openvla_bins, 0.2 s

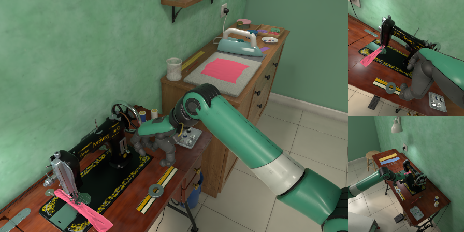R -63 128 722, -5 83 56, -84 -33 42, 34, tips 23 20 140, 23 96 142, 8 54 93. Camera 1437, 0 -79 -61

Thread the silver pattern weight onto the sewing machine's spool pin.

136 149 140 134 130 123 73 128 128 128 128 128 128 128 128 128
